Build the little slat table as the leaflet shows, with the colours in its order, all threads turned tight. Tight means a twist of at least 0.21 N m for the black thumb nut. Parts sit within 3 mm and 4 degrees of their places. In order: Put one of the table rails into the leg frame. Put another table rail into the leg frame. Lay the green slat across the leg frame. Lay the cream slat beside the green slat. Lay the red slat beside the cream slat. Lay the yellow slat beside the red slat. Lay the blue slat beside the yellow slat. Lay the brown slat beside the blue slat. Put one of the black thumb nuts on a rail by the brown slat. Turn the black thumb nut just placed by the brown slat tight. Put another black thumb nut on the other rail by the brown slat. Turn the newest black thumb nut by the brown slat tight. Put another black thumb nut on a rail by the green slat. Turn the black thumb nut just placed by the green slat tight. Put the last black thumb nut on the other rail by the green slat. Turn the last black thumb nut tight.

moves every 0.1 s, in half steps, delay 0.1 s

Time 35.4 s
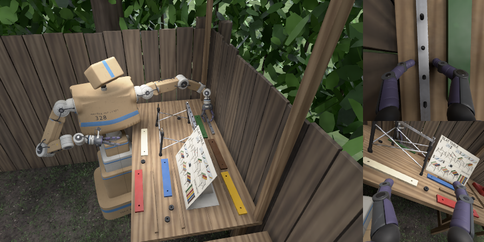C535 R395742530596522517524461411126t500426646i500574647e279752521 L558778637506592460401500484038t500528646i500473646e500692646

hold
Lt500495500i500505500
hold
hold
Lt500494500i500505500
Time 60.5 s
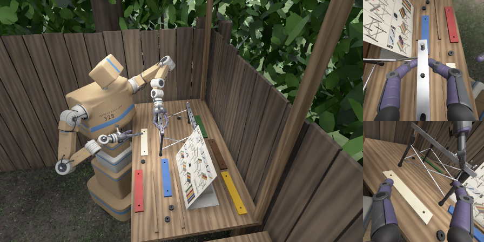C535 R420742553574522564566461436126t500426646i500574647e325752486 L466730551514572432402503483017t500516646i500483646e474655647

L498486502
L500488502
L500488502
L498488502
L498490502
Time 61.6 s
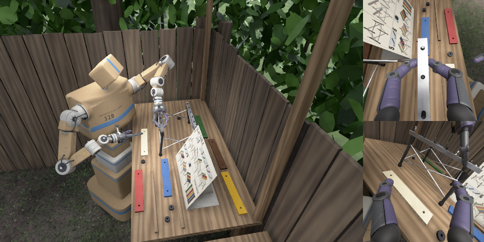C535 R420742553574522564566461436126t500426646i500574647e325752486 L466727551514571431402503483017t500516646i500483646e473654648

L500510502
L500510502
L498508502
L498506500
L498504500
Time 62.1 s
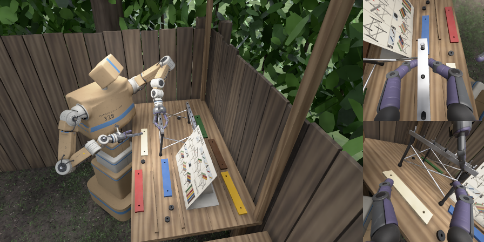C535 R420742553574522564566461436126t500426646i500574647e325752486 L466730551514571431402503483017t500516646i500483646e474656647

L498504500
L498502502
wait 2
Li500518493
Lt500494498i500509497
Lt500501500i500499500
Lt500502500i500498500
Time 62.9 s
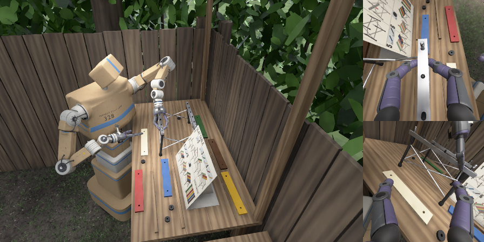C535 R420742553574522564566461436126t500426646i500574647e325752486 L466731551514571431402503483018t500517646i500482646e474656646

Lt500504500i500496500
Lt500504500i500496500
Lt500504500i500498500
Li500499500
hold
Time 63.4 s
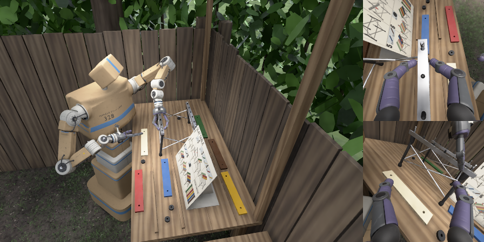C535 R420742553574522564566461436126t500426646i500574647e325752486 L466731551514571431402503483029t500523646i500477646e474656646

Lt500501500i500499500
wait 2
Lt500501500i500499500
L498492502t500513500i500487500
L498486502t500517500i500483500
L498478502
L498472500
L498468500
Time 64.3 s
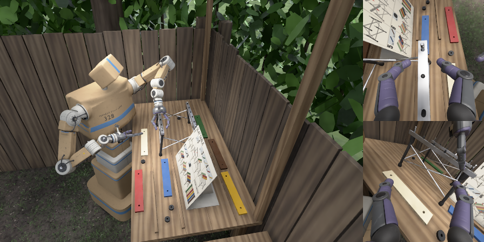C535 R420742553574522564566461436126t500426646i500574647e325752486 L466728551514571431401503483061t500539646i500462647e473654647

L500466502
L500468502
L498468502e495494507
L498466502
L498458502
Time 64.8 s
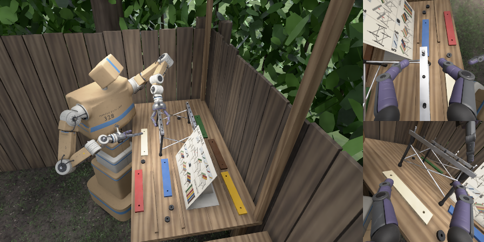C535 R420742553574522564566461436126t500426646i500574647e325752486 L466720551514571431401503483063t500540646i500460646e470651650

L499444504
L499430506
L499432504
L498442500
L496458497
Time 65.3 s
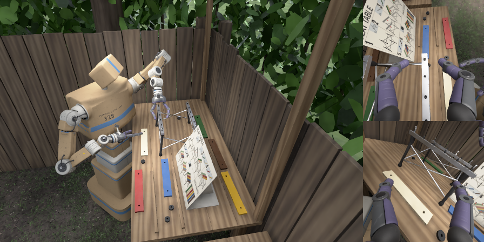C535 R420742553574522564566461436126t500426646i500574647e325752486 L467706552514571431402503483063t500540646i500460646e465645654

L496472497
hold
L498494500
hold
hold
hold
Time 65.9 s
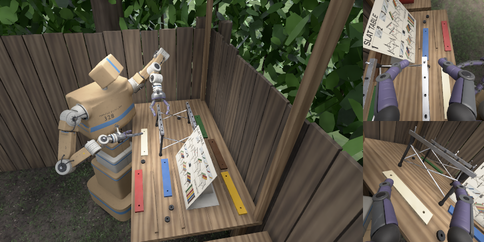C535 R420742553574522564566461436126t500426646i500574647e325752486 L466701551514571431402503483063t500540646i500460646e463644654

B505496494
B515489485
B525482474
B533475465
B539470458
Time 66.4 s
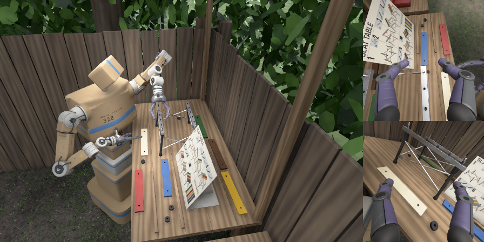C535 R421742539578522558562461432126t500426646i500574647e321752478 L467701534509571431401502490063t500540646i500460646e471644636

B542467454
B543467453
B540469456
B535473462
B529478470
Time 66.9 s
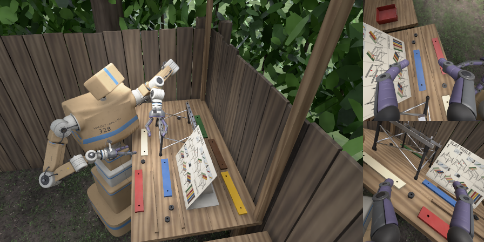C535 R418742505586522545550461423126t500426646i500574647e310752460 L462701493498572430400503505063t500540646i500460646e483644594

B518487481
L499496508498500500500 B509494491
B507497493
L501498504 B513495487
B523491477
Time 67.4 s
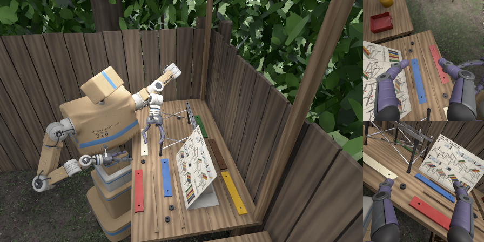C535 R416742495589522541546461420126t500426646i500574647e307752455 L460701481495571429401503511063t500540646i500460646e486644580

B532487470
B539484463
B543482458
B545481456
B545481457
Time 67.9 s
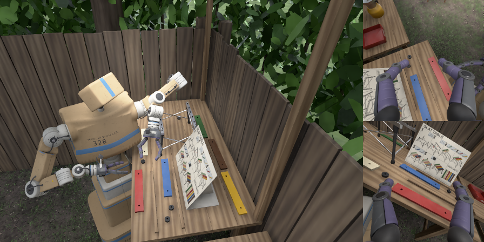C535 R414742468593522528535461415126t500426646i500574647e300752444 L456701448485571431403503524063t500540646i500460646e494644544

B542482460
B536485465
B530488471
B520492480
B511496489
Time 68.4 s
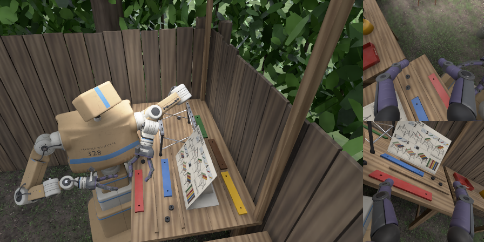C535 R409742445596521518525461411126t500426646i500574647e293752435 L448701421477571434406503535063t500540646i500460646e498644512

hold
hold
hold
hold
hold
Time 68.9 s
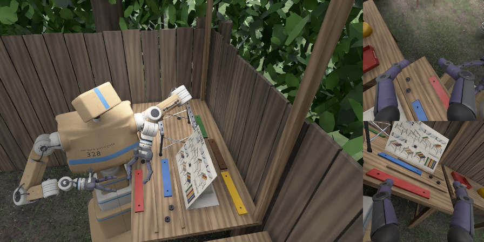C535 R409742445596522517524461411126t500426646i500574647e293752435 L448701420477571434407503535063t500540646i500460646e498644510

hold
hold
L505496511500488502500
L515492522499476504500
L532488545503466510500
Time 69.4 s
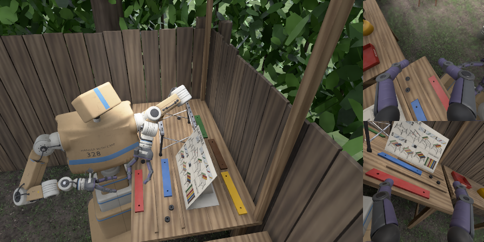C535 R409742445596522517524461411126t500426646i500574647e293752435 L450701422481571432404501528063t500540646i500460646e497643512

L548484563504460517500
L564484577505458521500
L570484580509462521500
L574486582511464522500e534540579
L576488585513464522500e532546575
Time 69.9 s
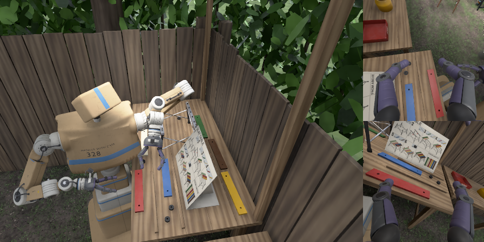C535 R409742445596522517524461411126t500426646i500574647e293752435 L466697440492573432402483493064t500540646i500460646e504648532

L576490583516466518500e524544566
L576492581518466516500
L576496581518466515500
L578496581521466513500e495518552
L578498579521466511500e481500550
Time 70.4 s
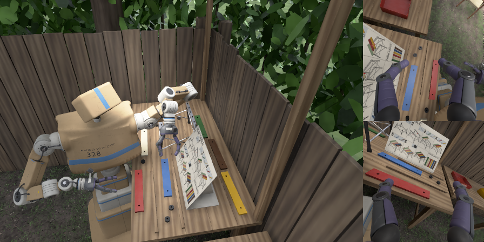C535 R409742445596522517524461411126t500426646i500574647e293752435 L487697461500581441412472462064t500540646i500460646e508658548

L579502577523464509500e474488547
L581506577523462507500e466478540
L579508575524462503500e459468533
L581510577524460499500e450456528
L581512577525458497500e445448519
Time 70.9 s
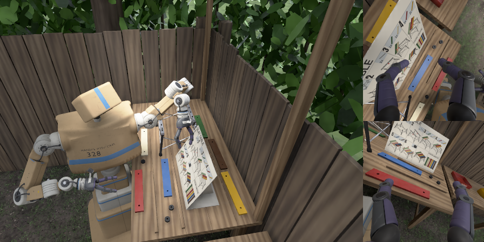C535 R409742445596522517524461411126t500426646i500574647e293752435 L508699480511591459431477431064t500540646i500460646e500654559

L579514577525456495500e442444509
L577516577525454493500e442442496
L569516570523456491500e448448485
L562516565522460489500e459454476
L555516560518462488500e477468475
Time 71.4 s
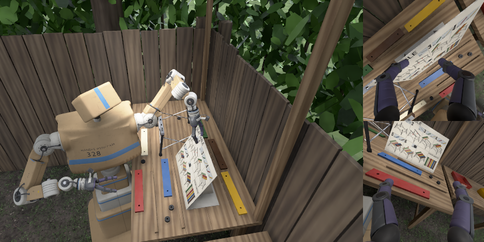C535 R409742445596522517524461411126t500426646i500574647e293752435 L528705499525596485462496408064t500540646i500460646e488642559

L549516557516462488500
L545518556516464488500
L545518556516464488500
L543518558516460488500
L541520560516458486500
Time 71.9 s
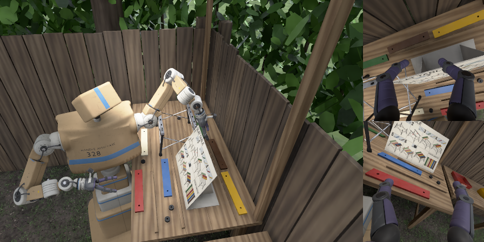C535 R409742445596522517524461411126t500426646i500574647e293752435 L541710513535593509495511401064t500540646i500460646e488639553

L543526568516452484500e515496464
L546532581517446480500e516496456
L543534586517442478500e524504457
L539536590515442478500e534514460
L530538591513442479500e534514458
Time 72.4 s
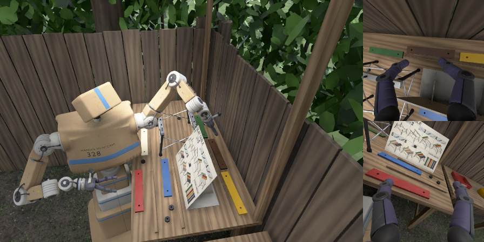C535 R409742445596522517524461411126t500426646i500574647e293752435 L553719535538584540544521413064t500540646i500460646e494640544

L524538594513442479500e535520462
L515540599511440479500e537526467
L507542600509440479500e535530476
L501542603507442479500e536534489
L495542602507446481500e533536492
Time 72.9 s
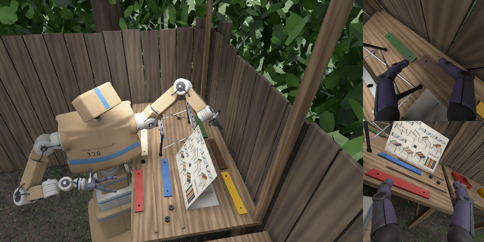C535 R409742445596522517524461411126t500426646i500574647e293752435 L557730560524574563585516449064t500540646i500460646e502646538

L488542605504448482500e532540504
L483540601504452484500
L477542600502454486500
L475544600502458488500
L473546597501460490500
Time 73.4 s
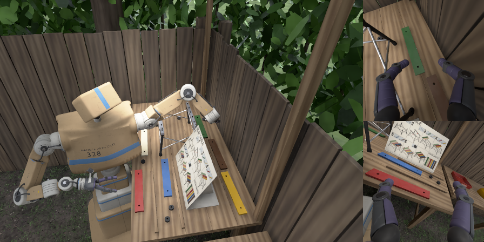C535 R409742445596522517524461411126t500426646i500574647e293752435 L553741587504570571599504491064t500540646i500460646e510658543

L469548595501464492500
L466552590501472494500
L464554588501480496500
L465558580500488498500
L469558567
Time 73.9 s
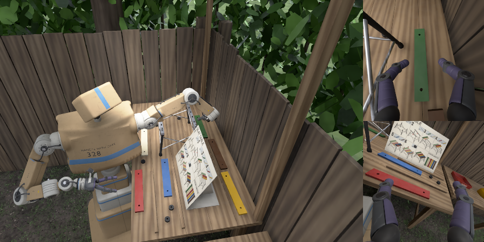C535 R409742445596522517524461411126t500426646i500574647e293752435 L545756611489570571599500515064t500540646i500460646e513670552

L476556547
L484550532
L490536517
L493524507
L496510501
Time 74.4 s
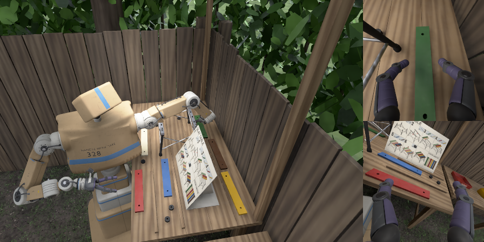C535 R409742445596522517524461411126t500426646i500574647e293752435 L541768618489570571599500515064t500540646i500460646e514678555

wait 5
L498496500
hold
hold
hold
L496512499
L496526497502500500500
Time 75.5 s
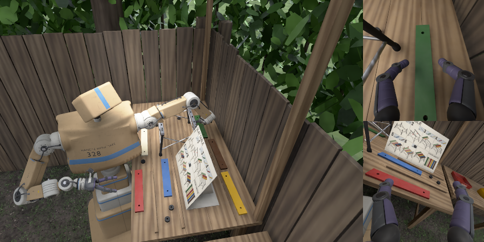C535 R409742445596522517524461411126t500426646i500574647e293752435 L541769618490570571599500515064t500540646i500460646e514679555

L498534498
L498532500
L498526500
L498516500
hold
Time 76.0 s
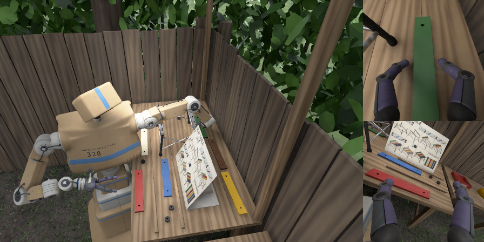C535 R409742445596522517524461411126t500426646i500574647e293752435 L541777618489569572599500515064t500540646i500460646e516686555

hold
hold
L498498502t500495500i500505500
hold
Lt500495500i500505500
Lt500495500i500505500
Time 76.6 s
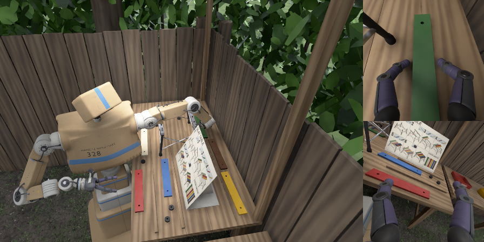C535 R409742445596522517524461411126t500426646i500574647e293752435 L541778618489569572599500515056t500536646i500464647e516687555

Lt500495500i500505500
Lt500495500i500505500
Lt500495500i500505500
Lt500499500i500501500
Lt500495498i500508498
Lt500490497i500516496
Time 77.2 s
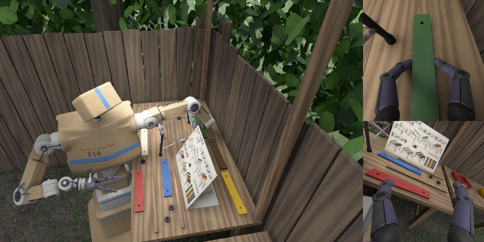C535 R409742445596522517524461411126t500426646i500574647e293752435 L541778618489569572599500515043t500530646i500470646e516687555

Lt500486496i500521494
hold
Lt500486497
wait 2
L498484500
L498468500
L496448499
L498432502
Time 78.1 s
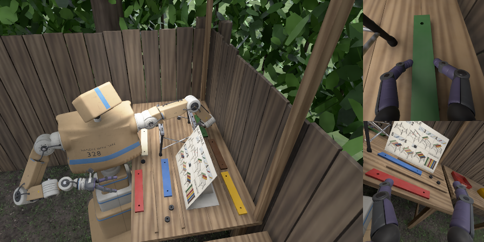C535 R409742445596522517524461411126t500426646i500574647e293752435 L541772618489569572599500515042t500529646i500470646e515682555

L498410500
L500392500
L500382498
L500382498
L498382498
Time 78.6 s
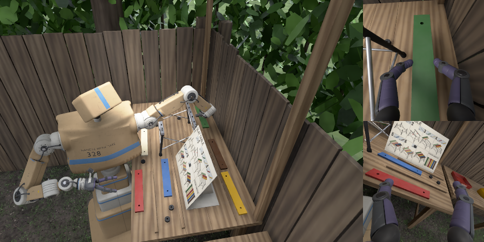C535 R409742445596522517524461411126t500426646i500574647e293752435 L542746617490569572599500514042t500529646i500470646e509662552

L496384501
L496388503
L495398505
L495414505
L495428505
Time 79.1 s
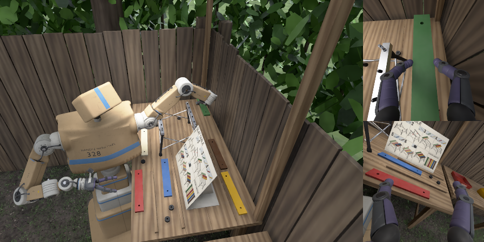C535 R409742445596522517524461411126t500426646i500574647e293752435 L541719617490569572599500514042t500529646i500470646e501648547

L497450504
L498470502
L498484502
hold
hold
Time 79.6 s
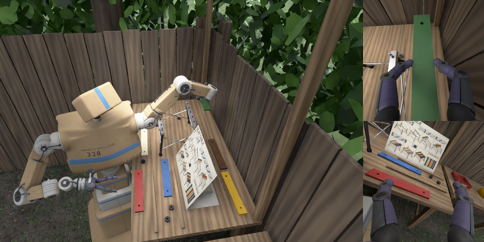C535 R409742445596522517524461411126t500426646i500574647e293752435 L541712618489569572599500515042t500529646i500470646e500646546

hold
hold
hold
L496498501
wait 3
R498494500 L498494502
R498484500e500484498 L498484502e502488502
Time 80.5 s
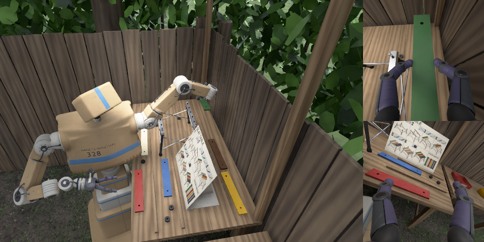C535 R409742445596522517524461411126t500426646i500574647e293752435 L541712618489569572599500515042t500529646i500470646e500646546

R498470502e498466498 L496470501e500472502
R496456501e496454497 L496456501e500458500
R496448501e501448492 L496446501e501456496
R498444500e501446490 L498442500e501454496
R498446500e503448492 L498446500e500454498
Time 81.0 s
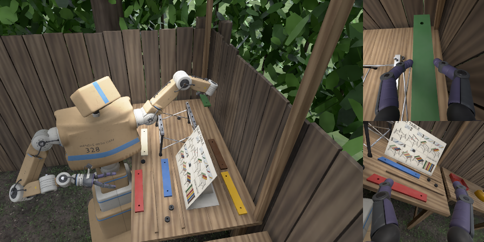C535 R409731445596522517524461411126t500426646i500574647e292741433 L541702618489569572599500515042t500529646i500470646e499636546

R498452502e500452498 L498450502e500456500
R498456502e500456500 L498454502e502458500
R498458502e500456502 L498456500e502458500
R498454502e500454500 L498454500e502458498
R498454500e500454500 L496452501e500456498
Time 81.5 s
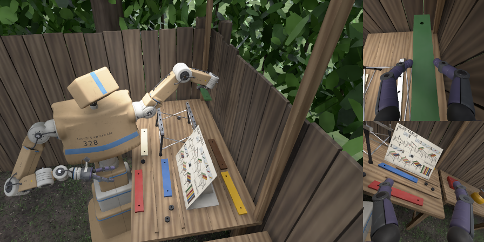C535 R409719445596522517524461411126t500426646i500574647e292728433 L541690618489569572599500515042t500529646i500470646e499624546

R496454499e500454500 L496452501e500456498
R496456499e500456500 L496454499e502458498
R498458502e500456502 L498456500e502460498
R498468502e497460508 L498466500e504462503
R496482501e497476508 L498482502e504478503
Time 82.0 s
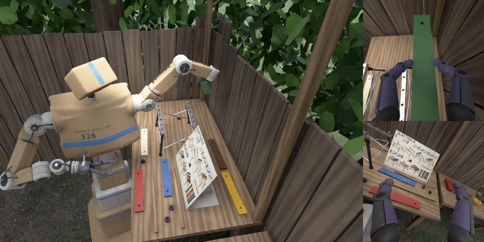C535 R409709445596522517524461411126t500426646i500574647e291717434 L541679618489569572599500515042t500529646i500470646e500613546

Re500490502 L496492501e502492498
hold
R498498500
hold
R498496502
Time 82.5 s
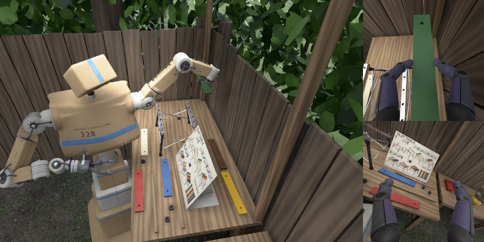C535 R409709445596522517524461411126t500426646i500574647e291716434 L541679618489569572599500515042t500529646i500470646e500612545

B502497503
B508491512
B517483524
B526474537
B533466548
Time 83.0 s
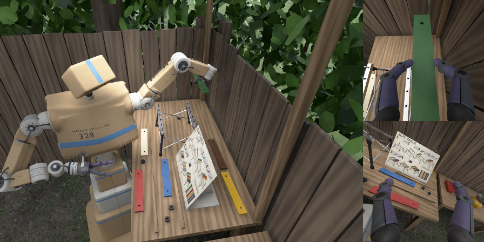C535 R410708441595522521528461412126t500426646i500574647e291716427 L533679620486569571598500519042t500529646i500470646e496612545

B538461556
B544456563
B547454566
B549452569
B548452568
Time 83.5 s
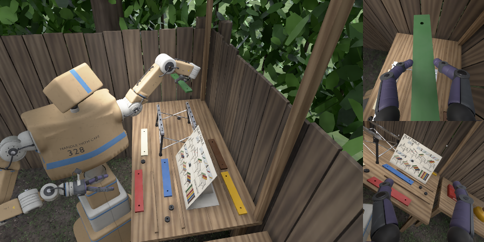C535 R414709416587522543548461422126t500426646i500574647e304716372 L492679620470569566591500542042t500529646i500470646e473612538

B547454566
B542459559
B537463554
B530469543
B522478531
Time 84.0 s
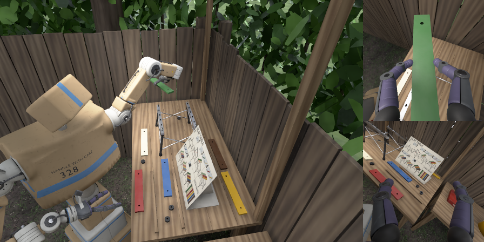C535 R423709397577522561564461433126t500426646i500574647e324716332 L457678612457569558580500560042t500529646i500470646e455612529

B513486519
hold
hold
hold
hold
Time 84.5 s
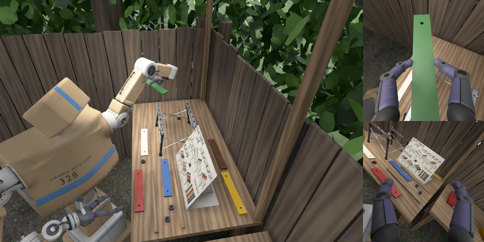C535 R425708395575522563566461436126t500426646i500574647e328716325 L451679611455569556578500562042t500529646i500470646e452612527

hold
hold
hold
hold
hold
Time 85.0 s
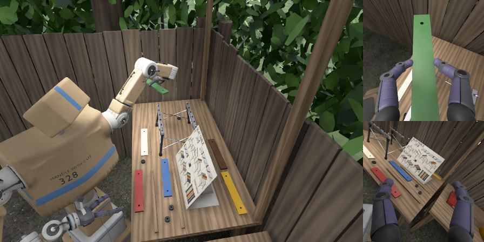C535 R425709394575522563566461435126t500426646i500574647e328716325 L452679610455569557578500562042t500529646i500470646e452612527

hold
L504500501500510500500
L511504506500524500500
L526510514500538498500
L540516519500546498500
